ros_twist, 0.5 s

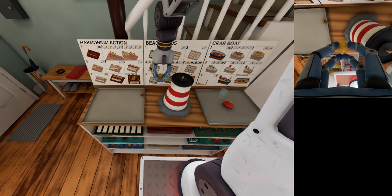R 717 129 230, 0 0 -100, 0 -100 0, 18, tips 19 -16 147, 18 19 146, -18 4 146, -18 -7 146. Base. Camera 292 191 552, 66 1 -76, 2 -100 0

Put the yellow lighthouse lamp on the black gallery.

twist: {linear: {x: -0.026, y: -0.197, z: 0.062}, angular: {x: 0.00, y: 0.01, z: 0.00}}
gripper: {position: 0.004}
thumb: {thumb_x: 0.000, thumb_y: 0.000, thumb_z: 0.000}
index: {index_x: 0.000, index_y: 0.000, index_z: 0.000}
middle: {middle_x: 0.000, middle_y: 0.000, middle_z: 0.000}
ring: {ring_x: 0.000, ring_y: 0.000, ring_z: 0.000}
cmd_vel: {linear: {x: 0.000, y: 0.000}, angular: {z: 0.000}}
